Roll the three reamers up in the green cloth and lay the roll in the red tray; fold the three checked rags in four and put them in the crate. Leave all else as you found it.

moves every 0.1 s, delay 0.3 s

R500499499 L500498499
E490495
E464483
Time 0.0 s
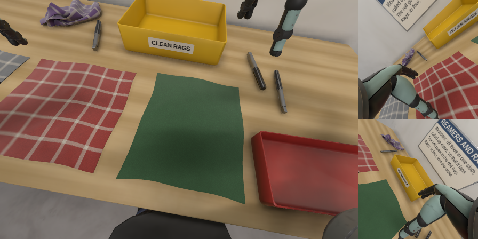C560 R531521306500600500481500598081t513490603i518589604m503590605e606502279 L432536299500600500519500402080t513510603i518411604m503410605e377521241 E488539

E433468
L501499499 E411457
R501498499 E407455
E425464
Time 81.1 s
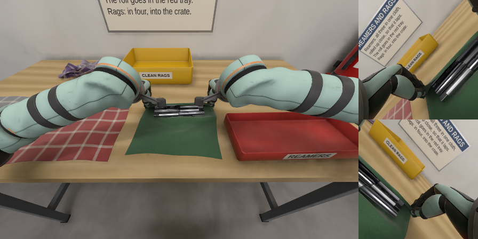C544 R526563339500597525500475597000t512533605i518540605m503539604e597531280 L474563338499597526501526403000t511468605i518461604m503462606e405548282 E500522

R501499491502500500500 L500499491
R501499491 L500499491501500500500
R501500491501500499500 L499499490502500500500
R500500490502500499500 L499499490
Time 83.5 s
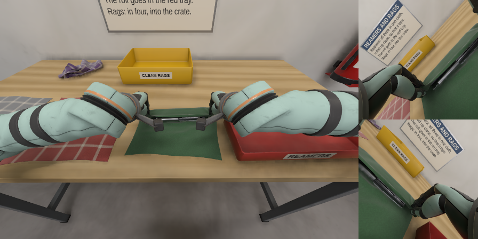C544 R526566327500595530499470595000t512533605i518541605m503539605e600531278 L473566327500595531501531405000t511468605i518461604m503462606e401548280 E500522

R500504495 L499503495
R500504496 L499504496
R500503497 L499503496
R501502497 L500502497
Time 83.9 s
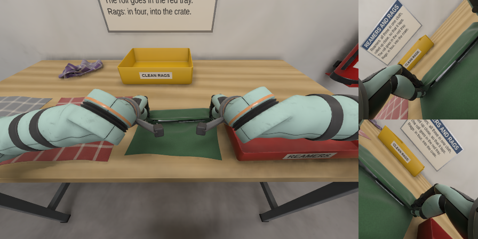C544 R526567326500595531499469595000t512533605i518541605m503539605e600532278 L474567325500595531501531405000t511468605i518461604m503462606e401549280 E500522

R501501498
L499500499
L499500499
hold
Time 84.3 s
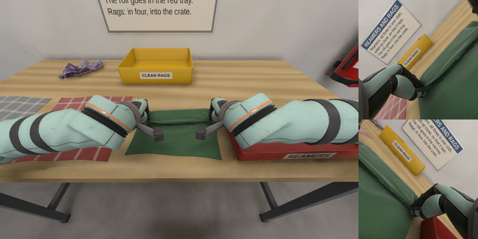C544 R526569325500595531499469595000t512533605i518541605m503539605e600533278 L474569323500595531501531405000t511469605i518461604m503462606e401550280 E500522

Rt504529485 Lt505471486
Rt503519491i498490495m500499498 Lt503481491i499509495m500502497
Rt501499498i500508500m500513501 Lt502500498i500491500m500487499
Rt501485500i501518501m500524502 Lt502515500i501481501m500480501
Rt502482500i502521500m501520501 Lt503517501i502478501m501478501
Ri502516500 Lt501515501i502482500m501486500
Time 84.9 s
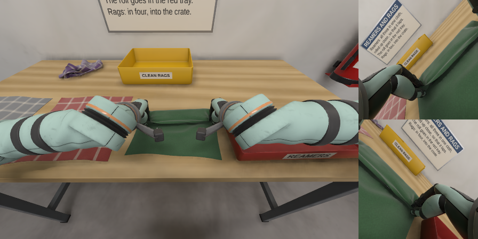C544 R526569325500595531499469595000t512533605i517541605m503539604e600533278 L474569323500595531501531405000t511468605i517460605m503461606e401550280 E500522

Ri501507500m500504499 Lt500510500i501492500
Rt500493500i500502500 Lt499509500i500498500
Rt499493501 Lt499508500
Rt499493501 Lt499508500
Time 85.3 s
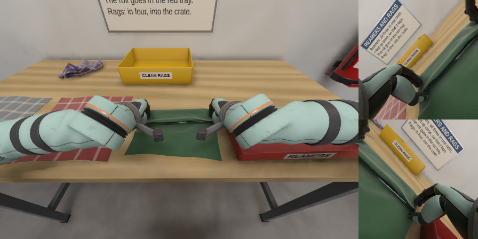C544 R526569325500595531499469595025t513522604i517559605m504560606e601533278 L473569324500595531501531405024t513478604i517441605m503440606e401550279 E500522

Rt499493501 Lt499508501
hold
Rt499493501 Lt499508501
hold
Rt499493501
R500499499t499489500i500503500m500503500 L500499499t499511501i500497500m500497500
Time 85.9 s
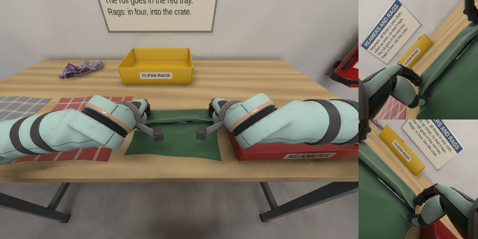C544 R526569325500595530499470595033t513517604i518563605m503563605e601533278 L473569324500595531501531405033t513483604i518437605m504437605e401550280 E500522

R500493499498500500500t499488500 L500494498498500500500t498512501
R500485498496500500500 L499487498496500500500i500498500
R500480495494500500500t500498500 L498481497495500500500t499505500
R498478491493500500500t500504500 L497479494493500500500t501496500
R495481484492500500500t501506500 L496481488492500500500t501493500
R493485478491500500500 L495484482492500500500
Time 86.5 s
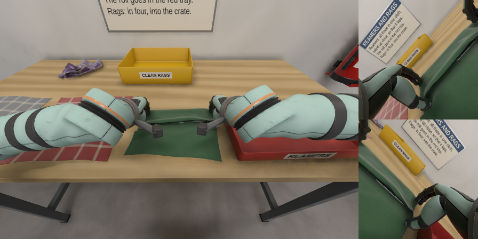C544 R526567324500596528500472596044t512509604i518565605m503565605e600530277 L473567323500596528501528404044t512492605i518435605m504434605e401547280 E500522

R493490475492500500500 L495489478492500500500
R494494474493500500500 L496493477492500500500
R495498475493500500500t500501500 L497497478493500500500
R496501476494500500500 L498500478493500500500
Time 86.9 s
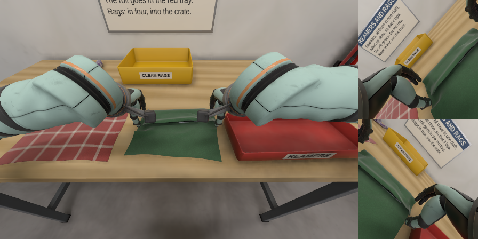C544 R524559318500599515500485599041t513512604i518565605m503566605e599523277 L471559318500599517501517401042t513489605i518434605m504434605e399538279 E500522

R496503480495500500500 L498502482495500500500
R497503485 L499503487496500500500
R499501492 L500501493
R500499497499500500500
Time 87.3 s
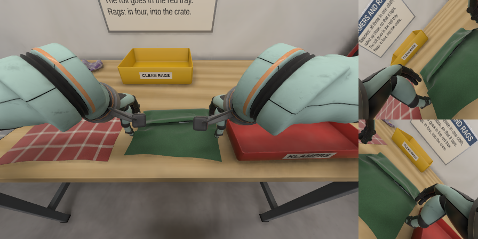C544 R522558307500600506500494600040t513513604i518565605m503566605e597518276 L470558308500600506501506400041t513487605i518434605m504434605e397532276 E500522

hold
hold
R500502496t500499500i500501500m500501500 L500502497t500501500i500499500m500499500
R500505493 L499505495
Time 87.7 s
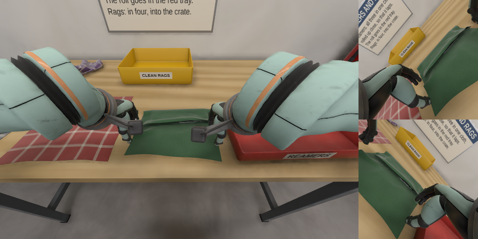C544 R521559303500600503500497600040t513513604i518565605m503566605e597516276 L469559305500600503501503400041t513487605i518434605m504434605e396531275 E500522

R499507492 L499508495e499511501
R499510492 L499510495
R500511493 L499511496
R500511495 L500511497
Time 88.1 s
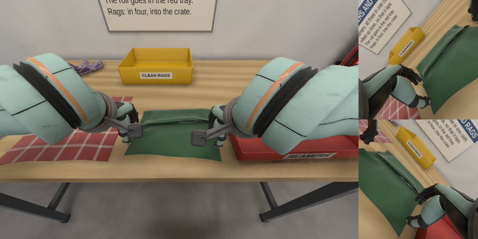C544 R521561302500600503500497600041t513512604i518566605m503566605e597517276 L469561304500600502501502400042t513488605i518434605m504433605e396531275 E500522

R500511497 L500511497
R500511498 L500511498
R500509498 L500509499
R500507499 L500505499
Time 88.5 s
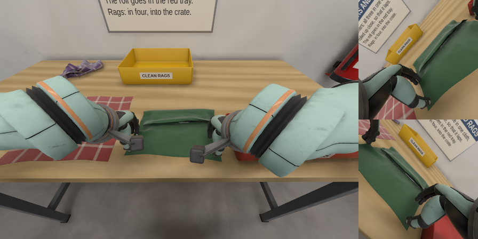C544 R521566299500600503499497600042t513512604i518566605m503566605e596519277 L469566303500600502501502400042t513488605i518434605m504433605e395535275 E500522

L501502499
hold
hold
R500501500t500503500i500497500m500497500 L500501501t501497500i500503500m500503500
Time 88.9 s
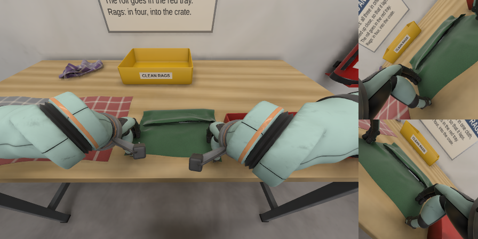C544 R521571299500600503499497600042t513512604i518566605m503566605e596521278 L469570303500600502501502400042t513488605i518434605m504433605e395538275 E500522

R500501502t500505500i500495500m500495500 L500501502t501495500i500505500m500505500
R500501503m500495500 L500501502i500505500
R500501503i500495500m500495500 L500501503i500505500m500505500
R500501504i500496500m500495500 L500501504i500505500m500505500
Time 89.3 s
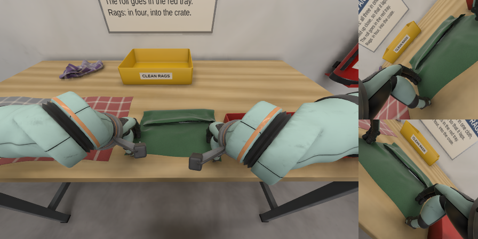C543 R521571299500600503500497600042t513512604i518566605m503566605e596522279 L469571303500600502501502400042t512488605i518434605m504433605e395539276 E500522

R500501504i500496500m500495500 L500501504i500505500m500505500
R501501503t500501500i500496500m500495500 L500501504t500499500i500505500m500505500
R501501503i500496500m500495500 L500501504i500505500m500505500
R500501504i500496500m500495500 L500501503i500505500m500505500
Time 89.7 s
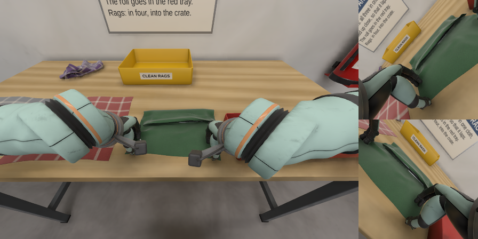C543 R521571301500600502499498600035t512512604i518560605m503559605e596522279 L469571305500600502501502400035t512489605i518441605m504440605e395539276 E500522

R500500504t500502500i500496500m500495500 L500501503i500505500m500505500
R500500503i500496500m500495500 L500501503t500498500i500505500m500505500
R500500503i500495500m500495500 L500501503i500505500m500505500
R500500503i500495500m500495500 L500501503i500505500m500505500
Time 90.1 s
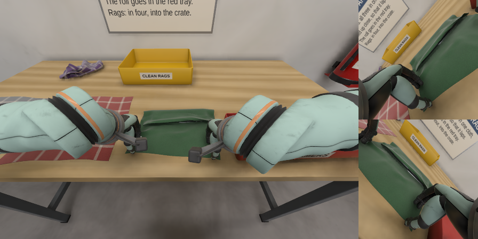C543 R521571302500600502500498600033t512509604i518555605m503553605e596523279 L469571306500600502501502400032t512492605i518447605m504446605e395540276 E500522

R500500503i500495500m500495500 L500501503i500505500m500505500
R500501503i500495500m500495500 L500501503i500505500m500505500
R500501503i500495500m500495500 L500501502i500505499m500505500
Ri500495500m500495500 Li500505499m500505500
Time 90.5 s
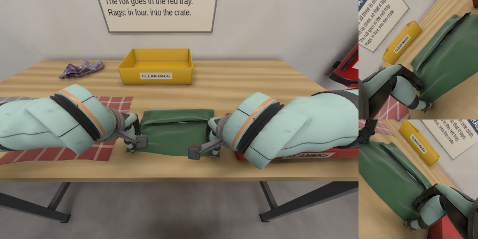C543 R521571303500600502499498600028t512509605i518550605m503548605e596523279 L469571307500600502501502400028t512493605i518452605m504452605e395540276 E500522

Ri500495499m500495500 Li500504499m500505500
Ri500495499 Lt501489499m500501499
Rt501516498i499494497m500497498 Lt502476497i499509496m500504498
Rt502527495i499488495m501495497 Lt503466492i498516492m500508496
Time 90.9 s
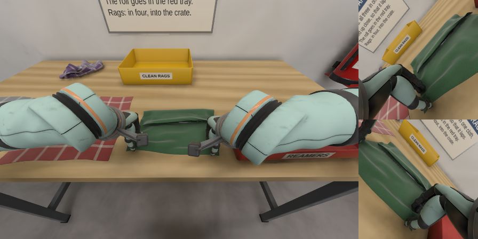C543 R521571304500600502500498600021t512509605i518544606m503541605e596523279 L469571308500600502501502400021t512493605i518459605m504459605e395541276 E500522

Rt503534490i498484491m501492494 Lt503467490i497516490m501510495
Rt502526491m501493496 L501500500t502475491i497512492
Rt502523492i499486492 Li498513492m500504498
Lt502475491
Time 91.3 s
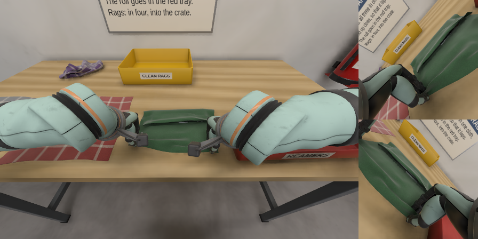C543 R521571304500600502500498600002t513521603i516535603m504536604e596523279 L469571308500600502501502400000t513477603i517466602m504464603e395541276 E500522

Rt503524491 Lt502475490
Rt503525490 Lt502474490
R501496499 L500497499
R501491499 L500492499e502501501
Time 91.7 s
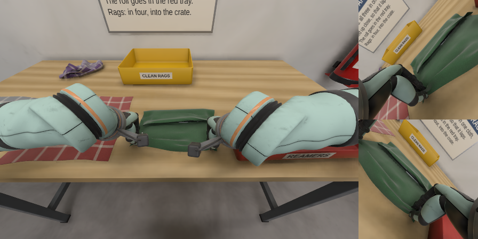C543 R521571304500600503500497600000t513525603i517535603m504533602e596523279 L469571308500600502501502400000t514476604i517465603m504467602e395541276 E500522

R500488499 L500488499
R499487498 L500487499
R500490498 L500490498
hold
hold
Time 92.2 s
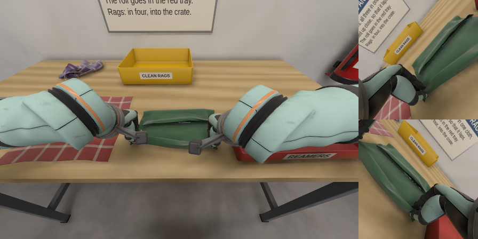C544 R521568304500600503499497600000t513526603i517535603m504533603e596522278 L469568308500600502501502400000t513475604i517464603m504467603e396539276 E500522

hold
hold
L501498499
hold
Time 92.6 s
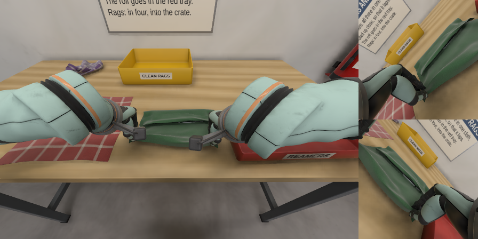C543 R521566304500600503499497600000t513526603i517536603m504534603e596520278 L469566308500600502501502400000t513475604i517464603m504467603e396538276 E500522

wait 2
R501496502 L500496501
R501492506 L501492504
R501489509499500500500 L502490508499500500500
R502488511 L501489510
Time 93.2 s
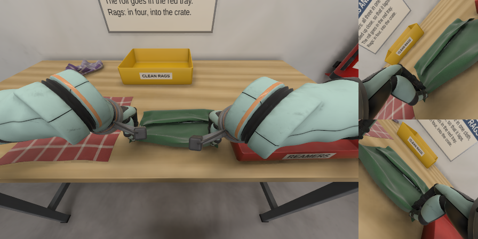C543 R521566304500600503500497600000t513526603i517536603m504534603e596520278 L469566308500600502501502400000t513475604i517464603m504467603e396538276 E500522

R502488513499500500500 L501489511499500500500
R501489514499500500500 L502491511498500500500
R501491514498500500500 L502492512498500500500
R502493515498500500500 L502493512498500500500
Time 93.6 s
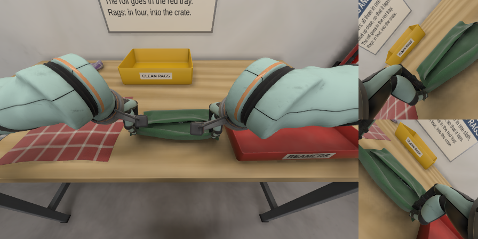C543 R522563308500600502500498600000t513527603i517536603m504534603e597520277 L469563311500600501501501400000t513475604i517464603m504467603e397537277 E500522

R503493516498500500500 L501494513498500500500
R502493515498500500500 L501494514498500500500
R502494515498500500500 L502495514498500500500
R502495516498500500500 L502496513498500500500e510508507
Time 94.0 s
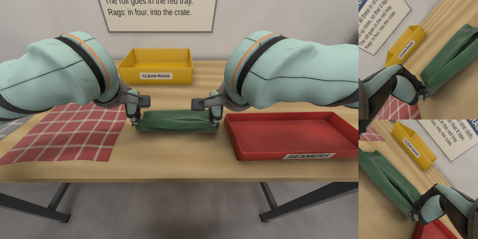C543 R522559314500600498499502600000t513527603i517536603m504534603e596520278 L470560317500600498501498400000t513475604i517464603m504467603e400536279 E500522

R502497517498500500500 L502498513497500500500
R502498517497500500500 L502499514497500500500
R502500516496500500500 L502500514497500500500
R502502516496500500500 L501501514496500500500
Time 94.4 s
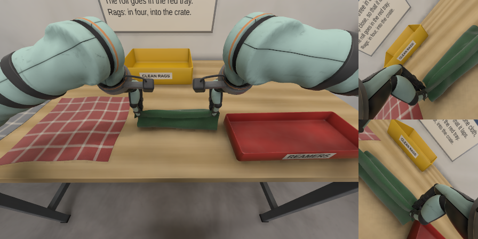C544 R523557323500600494499506600000t513527603i517536603m504534603e594521279 L470558324500600493501493400000t513475604i517464603m504467603e403537281 E500522

R502503516496500500500 L501502514496500500500
R502503516496500500500 L501502514496500500500
R502504516496500500500 L501503513496500500500
R501505515496500500500 L501504513496500500500
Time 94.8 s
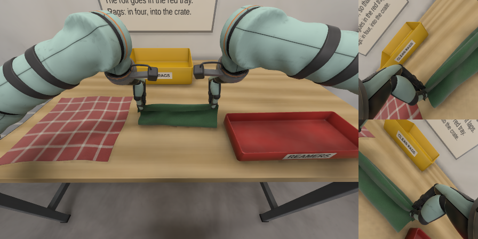C544 R524557330500599487499513599000t513527603i517536603m504534603e592523281 L471558330500599487501487401000t513475604i517464603m504467603e407538283 E500522

R501507514496500500500 L501504513496500500500
R502507514496500500500 L501505511496500500500
R502506511497500500500 L501504509497500500500
R501504507498500500500 L501503506
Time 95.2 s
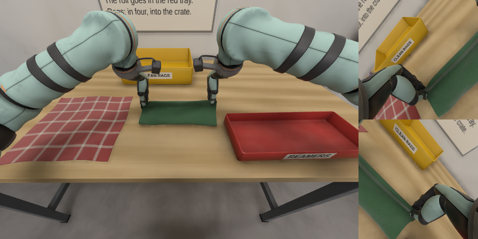C544 R525560338500598480499520598000t513527603i517536603m504534603e587525284 L471561337500598479501479402000t513475604i517464603m504466603e412539285 E500522

R500502502 L500501502500500500500
hold
hold
hold
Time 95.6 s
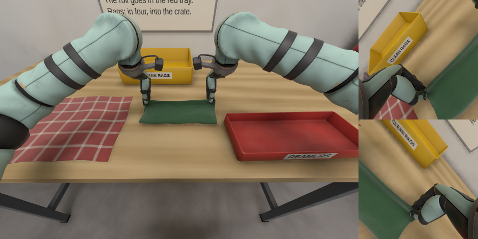C544 R525563343500597474499526597000t513527603i517536603m504534603e584528286 L472563341500597474501474403000t513474604i517464603m504466603e416540287 E500522

Lm501506496
hold
hold
hold
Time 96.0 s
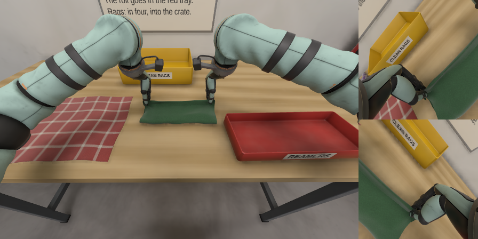C544 R525563343500597474499526597000t513527603i517536603m504534603e584528286 L472563342500597474501474403000t513474604i517464603m504465603e416540287 E500522

hold
R501499501499500500500 L500499501499500500500
R501500503498500500500 L500500503498500500500
R500501505497500500500 L500501504497500500500
R500502506496500500500 L499502505496500500500
